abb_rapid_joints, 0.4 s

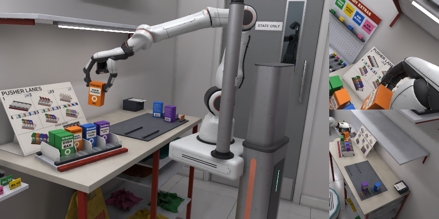R joints -40 -17 126 -35 25 27, 481 327 306, 24 11 -96, 85 46 26, 54, tips 21 27 177, 34 103 178, 9 103 178, -15 60 80, -31 59 73. Torso joints 541. Base. Camera -583 1188 513, 61 -76 -22, -77 -63 5
MoveAbsJ [-40.3,-16.7,125.8,-34.7,25.1,27.4], vmax, fine, tool0;
g_MoveTo 54.0;
Set_thumb [21.3,27.3,176.5];
Set_index [33.9,102.5,177.8];
Set_middle [8.9,102.7,177.9];
Set_ring [-14.6,60.4,80.0];
Set_little [-31.1,59.2,72.6];
Set_torso [540.7];
Set_base [0.0,0.0,0.0];

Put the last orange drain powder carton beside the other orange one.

MoveAbsJ [-38.4,-14.7,124.1,5.3,20.3,-16.7], vmax, fine, tool0;
g_MoveTo 39.0;
Set_thumb [21.8,37.3,174.7];
Set_index [33.5,98.0,177.1];
Set_middle [9.2,97.9,176.1];
Set_ring [-14.9,60.9,79.8];
Set_little [-30.4,59.1,72.6];
